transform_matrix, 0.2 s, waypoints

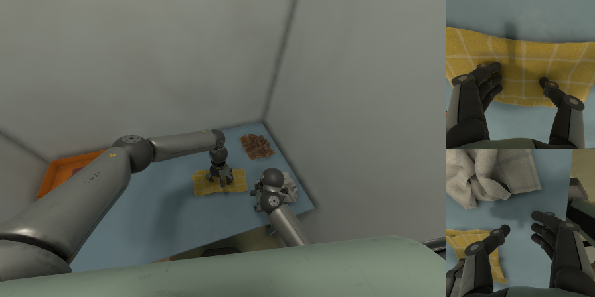R 372 -197 846, 3 2 -100, -100 -5 -3, 36, tips 0 -28 145, 23 26 146, 0 26 146, -23 26 146. L 509 -30 818, 0 -1 -100, -1 100 -1, 65, tips 0 42 145, 23 -41 147, 0 -40 147, -23 -41 147. Base. Head -6 53. Camera 128 -9 1589, 60 -6 -80, -10 -100 0
right matrix: 0.052 -0.998 0.029 0.372 -0.998 -0.052 0.024 -0.197 -0.023 -0.030 -0.999 0.846; gripper: 0.036; thumb: 0.000 -0.028 0.145; index: 0.023 0.026 0.146; middle: 0.000 0.026 0.146; ring: -0.023 0.026 0.146
left matrix: -1.000 -0.008 -0.001 0.509 -0.008 1.000 -0.013 -0.030 0.001 -0.013 -1.000 0.818; gripper: 0.065; thumb: 0.000 0.042 0.145; index: 0.023 -0.041 0.147; middle: 0.000 -0.040 0.147; ring: -0.023 -0.041 0.147
base: 0.000 0.000 0.000
head: -0.099 0.919

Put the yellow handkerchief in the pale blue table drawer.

right matrix: 0.052 -0.998 0.028 0.372 -0.998 -0.052 0.023 -0.197 -0.022 -0.029 -0.999 0.846; gripper: 0.037; index: 0.023 0.027 0.146
left matrix: -1.000 -0.009 -0.002 0.509 -0.009 1.000 -0.015 -0.029 0.002 -0.015 -1.000 0.815; gripper: 0.054; thumb: 0.000 0.033 0.144; index: 0.023 -0.036 0.147; middle: 0.000 -0.036 0.147; ring: -0.023 -0.036 0.147
